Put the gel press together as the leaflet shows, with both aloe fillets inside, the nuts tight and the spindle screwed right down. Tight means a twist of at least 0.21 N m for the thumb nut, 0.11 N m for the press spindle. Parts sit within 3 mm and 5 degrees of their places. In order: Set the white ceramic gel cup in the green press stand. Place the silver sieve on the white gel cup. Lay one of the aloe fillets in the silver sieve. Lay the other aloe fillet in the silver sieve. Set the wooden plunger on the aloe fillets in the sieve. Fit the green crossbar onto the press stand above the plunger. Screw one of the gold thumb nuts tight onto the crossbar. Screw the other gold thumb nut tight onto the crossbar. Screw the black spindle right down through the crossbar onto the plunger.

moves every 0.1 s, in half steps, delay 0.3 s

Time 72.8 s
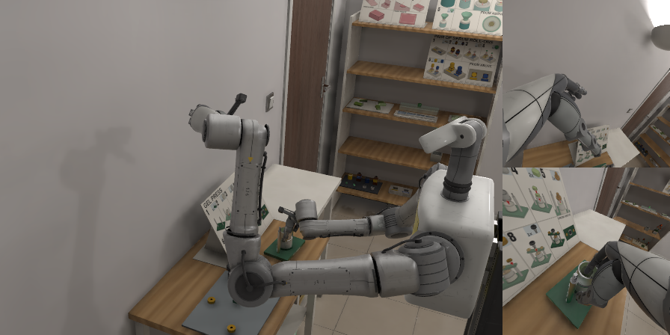C526 R543791686467594508520499598026t514522634i517580636m507547580r489543571e643752649 L485623564539545580585516450103t509510633i525388635m507387635r489387631e506688483

hold
R504500499i499501500
R502496498
R502486498
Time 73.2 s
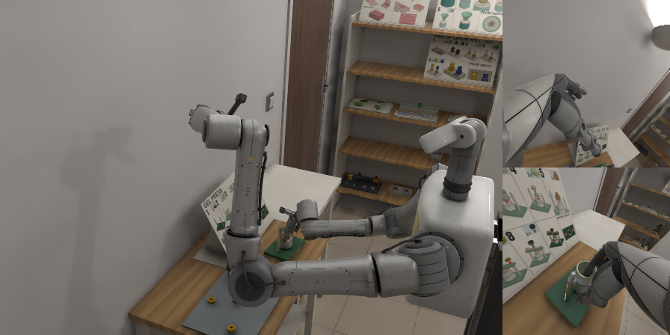C526 R544791686467594508520499598025t514522634i517579635m507547580r489543571e644752649 L485623564539545580585516450103t509510633i525388635m507387635r489387631e506688483

R502474498i499501500
R502470500e492490511
R500474498i500499500e492490511
R500484498i500499500
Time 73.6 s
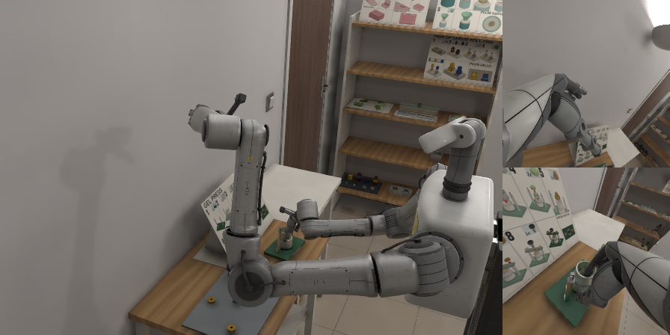C526 R544790686467594507521500598026t514522634i516580635m507547580r489543571e644752649 L485623565539545580585515450103t509510633i525388635m507387635r489387631e506688483

hold
hold
hold
R504494499
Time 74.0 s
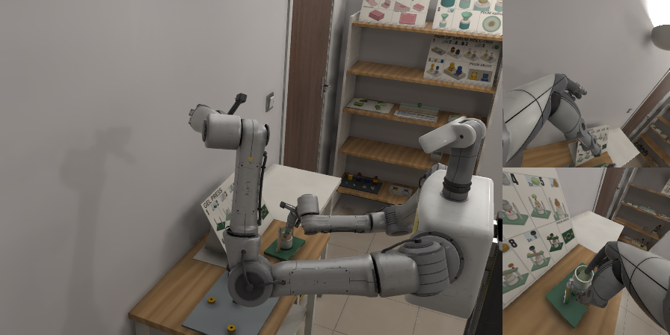C526 R544785686467594507521500598026t514522634i516580635m507547580r489543571e644751651 L485623564539545580585516450103t509510633i525388635m507387635r489387631e506688483

R506488497
R509476495
R512466489
R513464478501500504500
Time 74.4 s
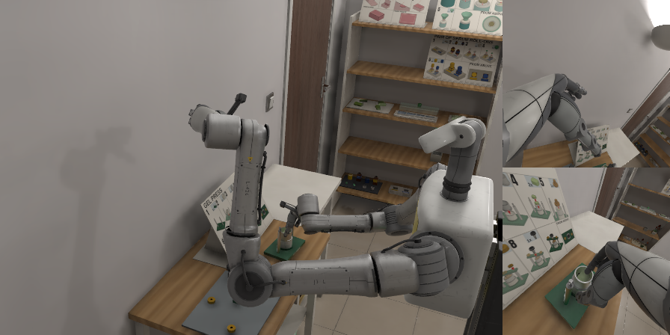C526 R544785686467594507521500598026t514522634i516580635m507547580r489543571e644751651 L485623565539545580585516450103t509510633i525388635m507387635r489387631e506688483

R509468461501502508500t500502500i500498500
R502482440503502510500e501518478
R495500421504502513500t501507499i501494499m500500498r500500498e499526465
R489518404503502519500t500502500i500497500m500501500r500500501e499536451
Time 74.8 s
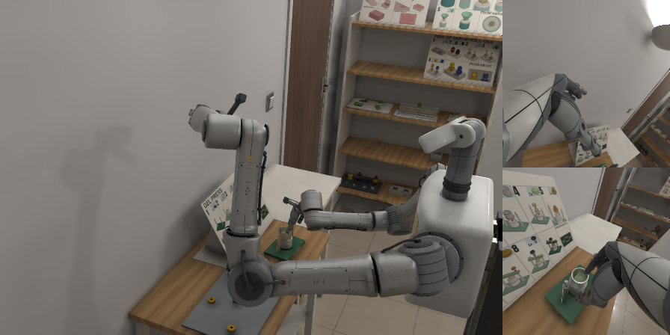C526 R547779683465593508521500598026t514522634i516580635m507547580r489543571e646751651 L485623565539545580585516450103t509510633i525388635m507387635r489387631e506688483

R484528395505504521500t500504499i500496499m500500499r500500499e496542441
R483534391505504521500t500499500i500501500m500500501r500500501e493542434
R481534390505502521500e491540432
R481536390505502521500i500501501e491538432
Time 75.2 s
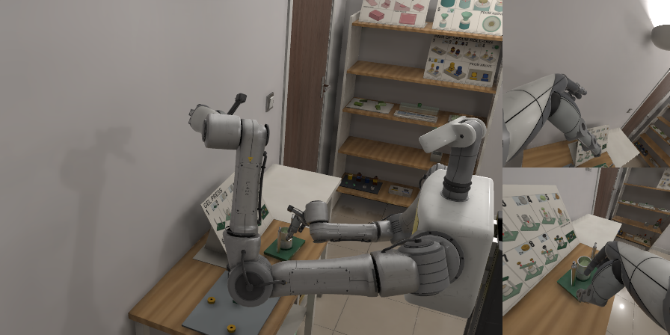C526 R545779666455588511523500597019t515526634i516576635m507547579r489543571e647756645 L485623564539545580585516450103t509510633i525388635m507387635r489387631e507688483

R481536390505504523500e491534432
R481534390505504523500e489528432
R483534393505502521500e489524432
R485530403503502519500e488520440
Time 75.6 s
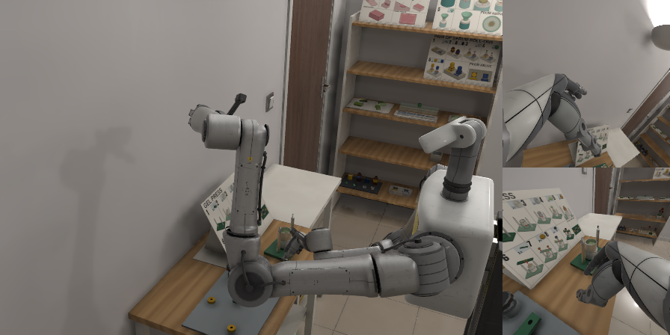C526 R540786643442580516525499597020t514526634i517577635m507547580r489543571e646765631 L485623564539545580585516450103t509510633i525388635m507387635r489387631e506688483

R487526419504502517500e487516450
R490518442502500512500
R495512461501500508500
R499506480
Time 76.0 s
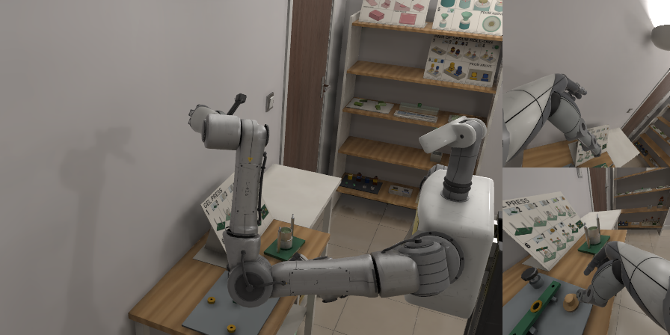C526 R536793622432570520528500596020t514525634i517576636m507547580r489543571e644770616 L485623564539545580585516450103t509510633i525388635m507387635r489387631e506688483

hold
hold
hold
hold
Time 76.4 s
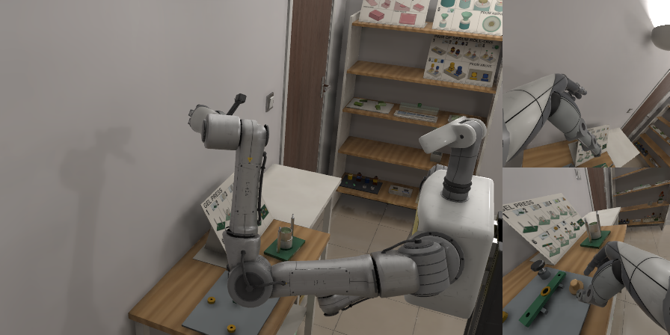C526 R534795615428567521528500596020t514525634i517576636m507547580r489543571e643772610 L485623564539545580585516450103t509510633i525388635m507387635r489387631e506688483

hold
R504500503
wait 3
R497502506
R492508513
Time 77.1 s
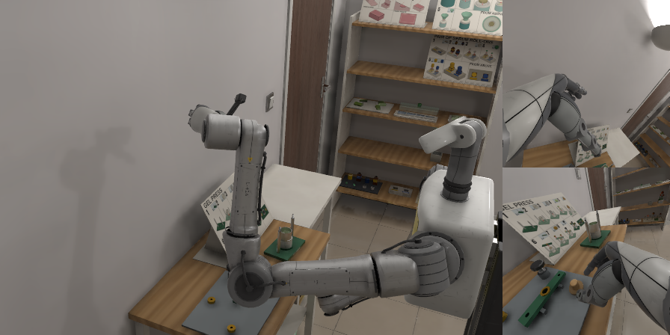C526 R535795615429567521528500596020t514525634i517576636m507547580r489543571e643772610 L485623564539545580585516450103t509510633i525388635m507387635r489387631e506688483

R485516520
R479524523
R475526523e474494513
R473526518
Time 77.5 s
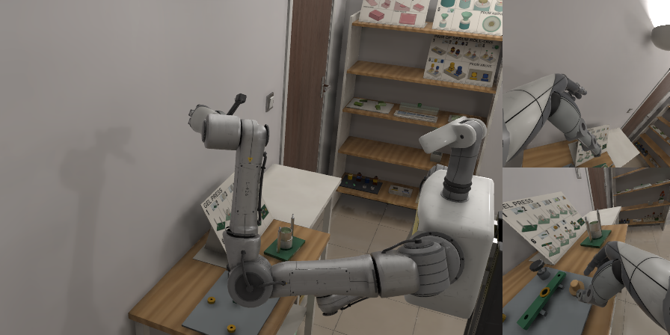C526 R533797617429567521528500596020t514525634i517576636m507547580r489543571e643772611 L485623564539545580585516450103t509510633i525388635m507387635r489387631e506688483

R478522513
R483516508t500501501i500497500
R490510503t501504501i500494500
R494506501t501508500i500491500
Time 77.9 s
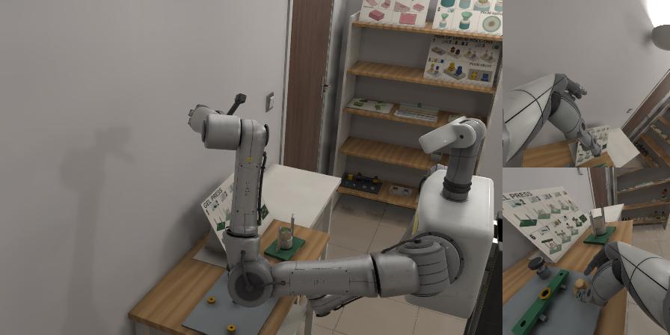C526 R527803621429567521528500596020t514525634i517576636m507547580r489543571e638771613 L485623564539545580585516450103t509510633i525388635m507387635r489387631e506688483

Rt501506500i500494500
Rt501505500i500494500
Rt501504500
Rt500503499i500495499
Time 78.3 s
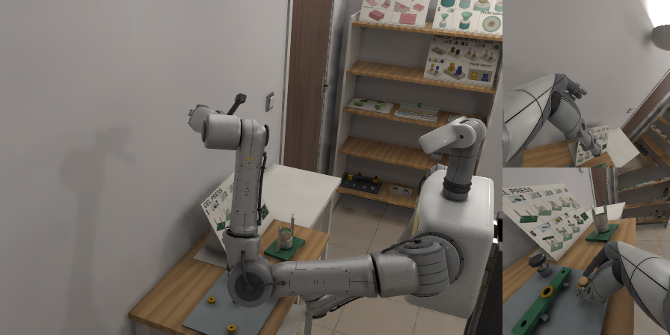C526 R525805622429567521528500596012t515531634i517570636m507547580r489543571e636770612 L485623564539545580585516450103t509510633i525388635m507387635r489387631e506688483

Rt500507498i501492497m500500498r500500498
Rt501510497i502488496m500500496r500500497
R502494500t501511496r500500497
R502490500t501513497i502489497m500500497r500500497
R502478500t501513497m500500497r500500497
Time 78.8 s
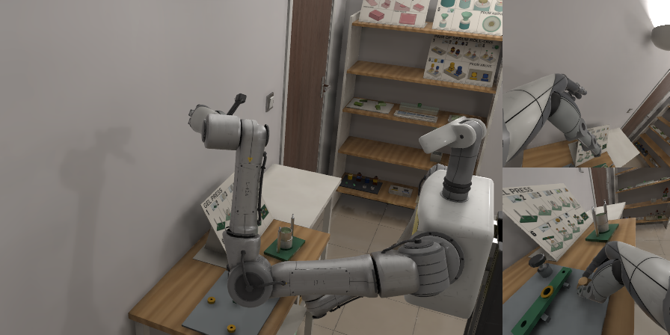C526 R525805622429567521528500596008t516532635i517567636m507547580r489543571e636770612 L485623564539545580585516450103t509510633i525388635m507387635r489387631e506688483

R502466500t501512497m500500497r500500497
R502460500t501512496i501488496m500500497r500500497e493496509
R502464500t501511497m500500497r500501497
R502478500t501511497m500500497r500501497
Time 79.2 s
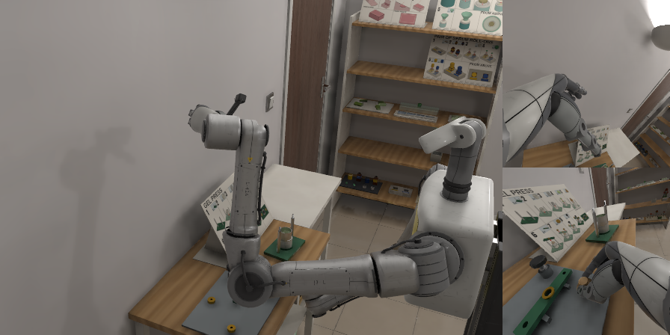C526 R525803622429567521528500596007t516533634i517566636m507547575r489543567e636770612 L485623564539545580585516450103t509510633i525388635m507387635r489387631e506688483

Rt501511497m500500497
Rt501512497m500500497r500501498
Rt501512497m500501498
R504498501t501512497m500501498r500501499
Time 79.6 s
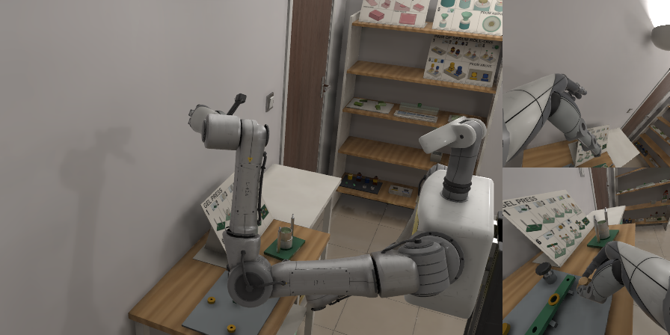C526 R525796622429567521528500596007t516533634i517566635m507547571r489544563e635770613 L485623564539545580585516450103t509510633i525388635m507387635r489387631e506688483

R509496505t501512497m500501499r500502499
R518494513t501512497
R533488527t501512497
R547484539t501512497
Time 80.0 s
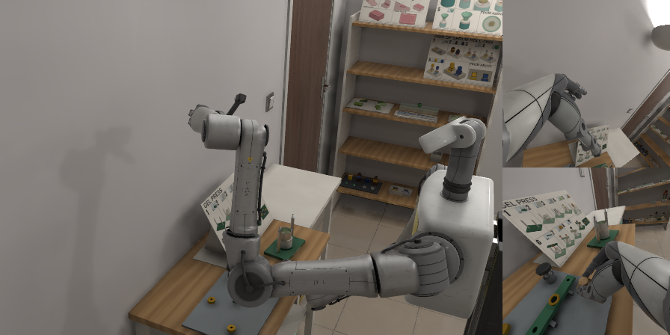C526 R525796622429567521528500596008t516533634i517566635m507548568r489545561e635770613 L485623564539545580585516450103t509510633i525388635m507387635r489387631e506688483

R561482553t501512497e557492542
R568478564t501512497e566486552
R566474576t501512497e567480554
R561474581t501512497e563476553
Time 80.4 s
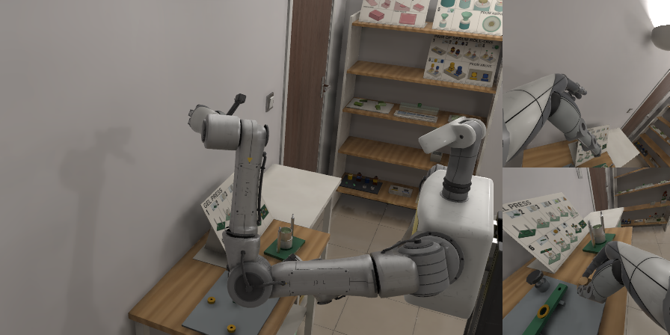C526 R532794628429567521528500596008t516533634i517566635m507548568r489547560e642770617 L485623564539545580585516450103t509510633i525388635m507387635r489387631e506688483

R552474588t501512497e555472554
R544472593t501512497e549468555
R535472596t501512497e539464556
R527472597t501512497e531462555
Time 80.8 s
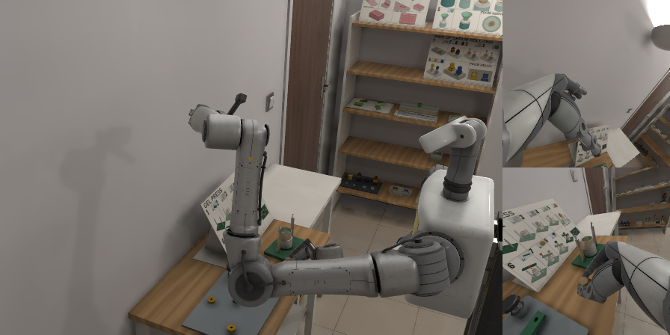C526 R546789644428567520528500596008t516533634i517566635m507548568r489547560e656766628 L485623564539545580585516450103t509510633i525388635m507387635r489387631e506688483

R518472599t501512497e521462551
R510472600t501512497e511462550
R499474597t501512497e500464546
R489480591t501512497e488468543
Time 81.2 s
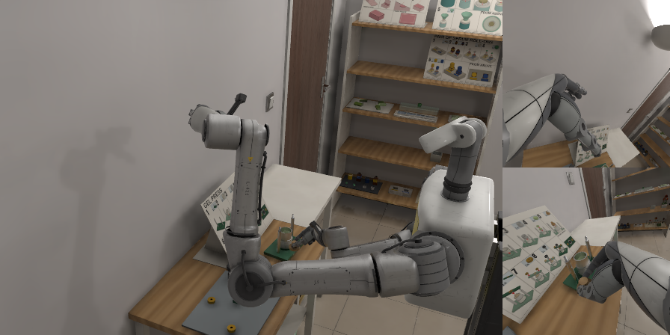C526 R552783665428567520528500596008t516533634i517566635m507548568r489547560e666758640 L485623564539545580585516450103t509510633i525388635m507387635r489387631e506688483

R485488579t501512497e479476533
R481498562t500512497e475484523
R480504540t500512497
R483510522t500512497
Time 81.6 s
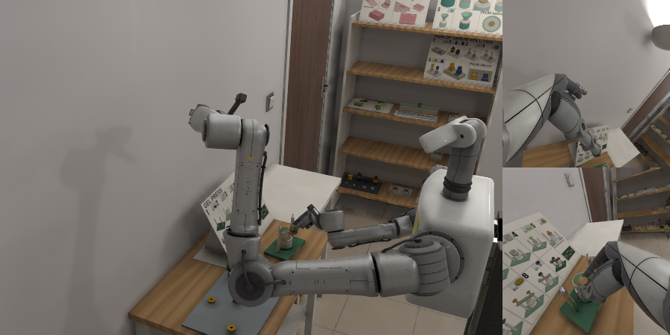C526 R551779685428567520528500596008t516533634i517566635m507548568r489547560e667751650 L485623565539545580585516450103t509510633i525388635m507387635r489387631e506688483

R487510508t500512497
R492508503t500512497
R496502499502500500500t500512497
R500500498t500512497
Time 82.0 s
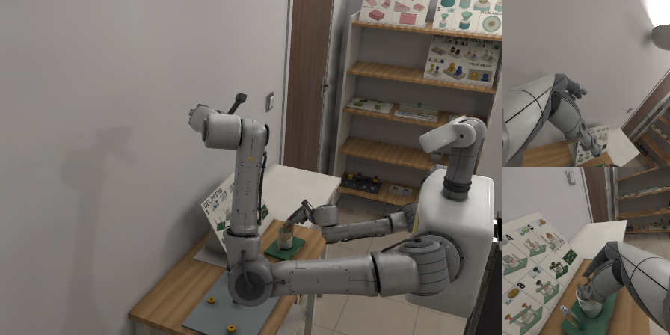C526 R546781694429567521528500596008t516533634i517566635m507548568r489547560e663749653 L485623565539545580585516450103t509510633i525388635m507387635r489387631e507688483

Rt500512497
Rt500512497
Rt500512497
Rt500513497
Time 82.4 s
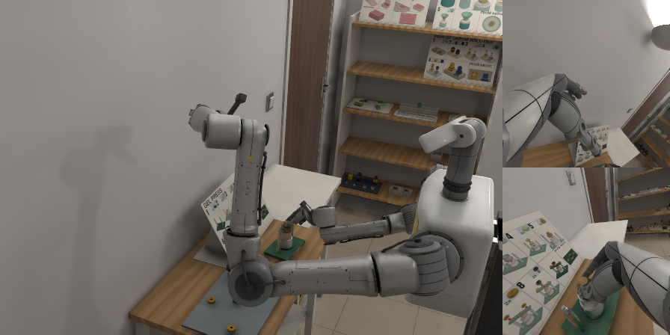C526 R545782694429567521528500596008t516533634i517566635m507548568r489547560e662749652 L485623565539545580585516450103t509510633i525388635m507387635r489387631e507688483

R501496496t500513497
Rt500512497
R501496496t500512496
Rt500512496
Rt500512496
Rt500512497
R500500498t500512497
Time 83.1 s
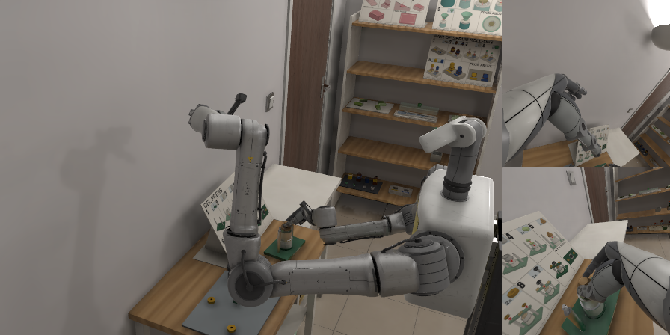C526 R545782694429567521528500596008t516533635i517566635m507548568r489547560e662749652 L485623565539545580585516450103t509510633i525388635m507387635r489387631e507688483

R500504500498500500500t500512497
R502508500t500513497i502489497
R502510500498500500500t500513497
R502514498t500513497
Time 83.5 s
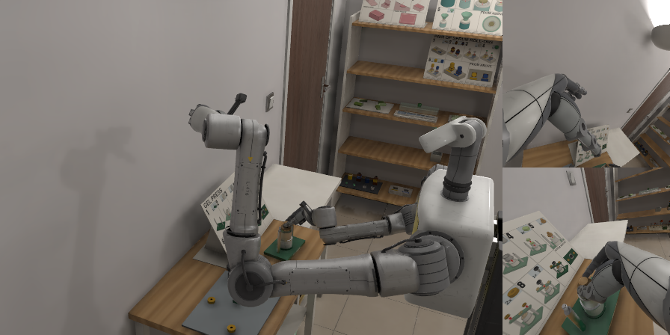C526 R545782694429567521528500596008t516533634i517566635m507548568r489547560e662749652 L485623565539545580585516450103t509510633i525388635m507387635r489387631e507688483

R500516498t500512496i502488496
R502516498t500511496
R502510498t500511496e496500501
R502504498t500512497
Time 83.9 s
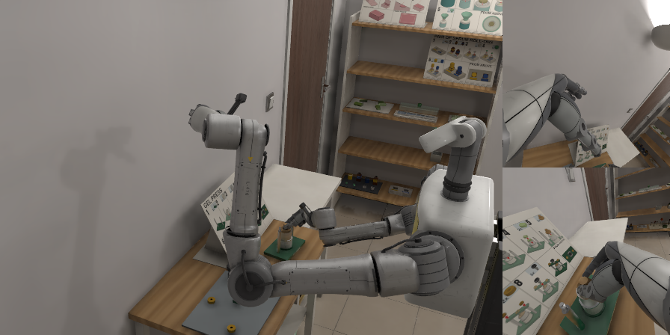C526 R545785694429567520528501596008t516534634i517567636m507548568r489547560e661750651 L485623565539545580585516450103t509510633i525388635m507387635r489387631e507688483

Rt500512497i501489497
Rt500512497
R500500498t500512497
Rt500512497
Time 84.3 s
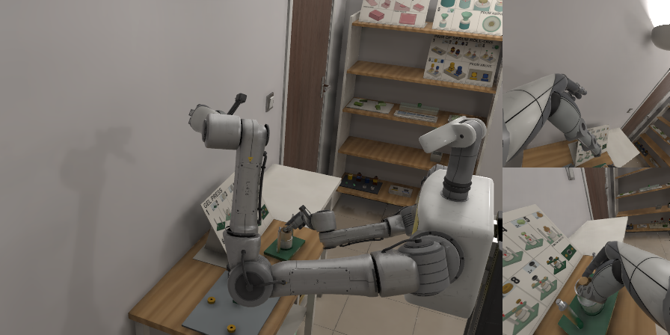C526 R545787694429567520528501596008t516533634i517566635m507548568r489547560e661750651 L485623565539545580585516450103t509510633i525388635m507387635r489387631e506688483

R502498498t500512497
R502494498t500512497
R500488498t500512497
R500480498t500512496i502488496
R500476498t500512496
R502476498t500512496
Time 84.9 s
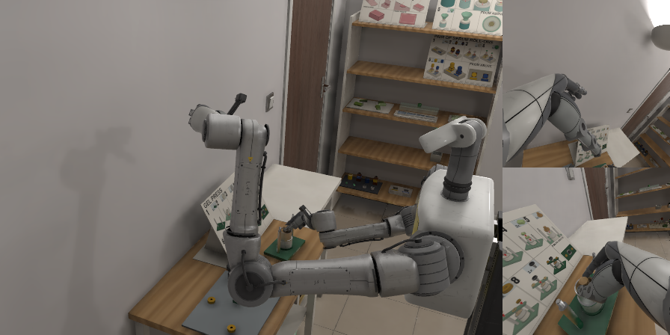C526 R545787694429567520528501596008t516533634i517566636m507548568r489547560e661750651 L485623564539545580585516450103t509510633i525388635m507387635r489387631e507688483

R502480498t500512497
R500484498t500512497
R500490498t500512497
Rt500512497
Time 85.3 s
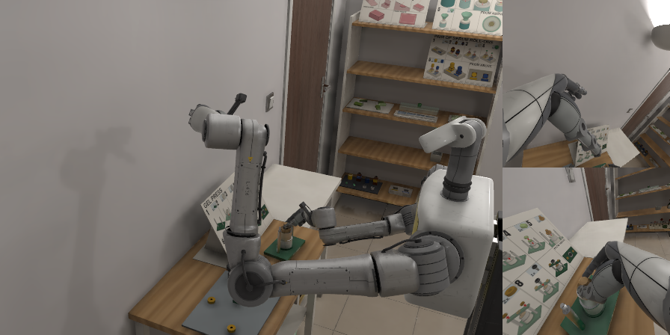C526 R545783694429567520528501596008t516533634i517566635m507548568r489547560e661750652 L485623565539545580585516450103t509510633i525388635m507387635r489387631e506688483

Rt500512497
Rt500513497
Rt500513497
R502500498t500512497
R502504500t500512497
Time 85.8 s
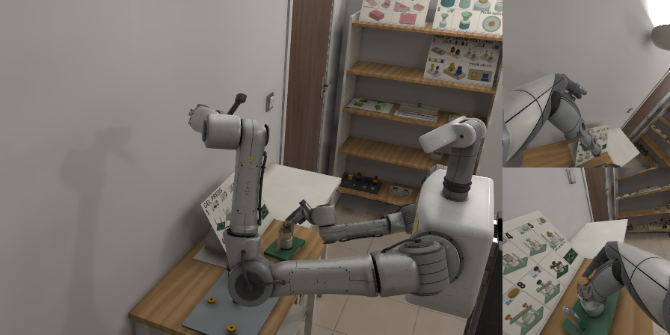C526 R545781694429567520528501596008t516533634i517566635m507548568r489547560e661749652 L485623565539545580585516450103t509510633i525388635m507387635r489387631e506688483

R502508500t500512497
R502512498t500512497e496498501
R502516498t500512497
R500516498t500513497
R500516498t500513497
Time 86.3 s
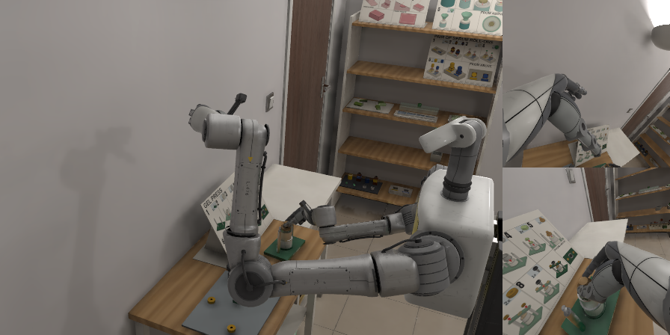C526 R545783694429567520528501596008t516533634i517566635m507548568r489547560e661750652 L485623565539545580585516450103t509510633i525388635m507387635r489387631e506688483

R500512498t500512497
R502506498t500512496
Rt500512496
Rt500512497
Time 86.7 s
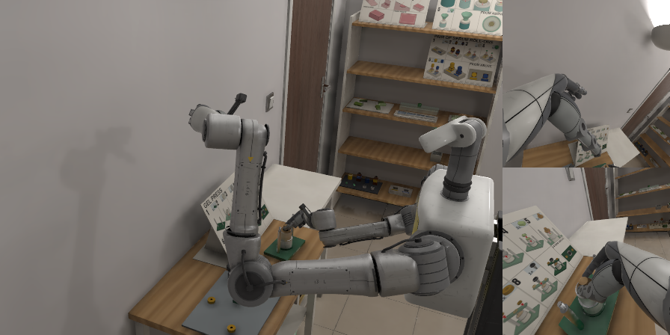C526 R545786694429567520528501596008t516533635i517566635m507548568r489547560e661750651 L485623565539545580585516450103t509510633i525388635m507387635r489387631e507688483

Rt500512497
Rt500512497
Rt500512497
Rt500512497
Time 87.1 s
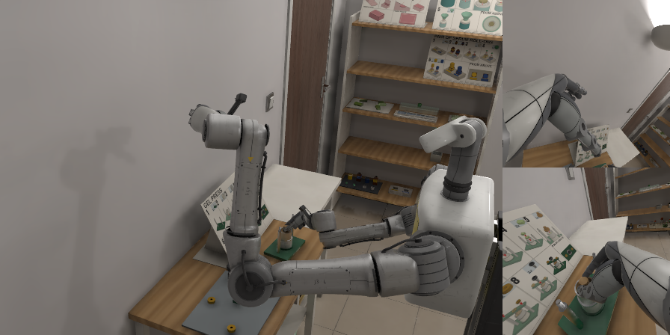C526 R545787694429567520528501596008t516533634i517566635m507548568r489547560e661750651 L485623564539545580585516450103t509510633i525388635m507387635r489387631e507688483

R502494498t500512497
R502488498t500512497
R500482498t500513496
R500476498t500513496
R500474498t500513496
R500478498t500512497
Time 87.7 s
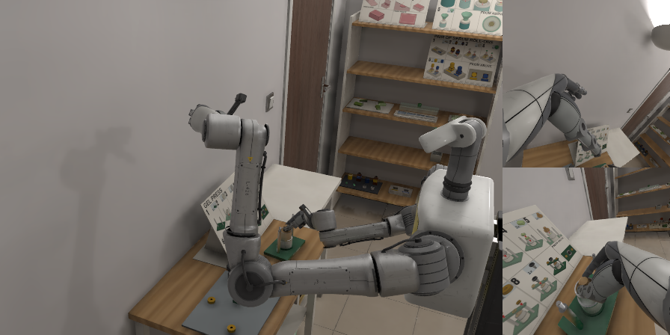C526 R545786694429567520528501596008t516533634i517566635m507548568r489547560e661750651 L485623565539545580585516450103t509510633i525388635m507387635r489387631e507688483

R500484498t500512497
Rt500512497
Rt500513497
Rt500513497
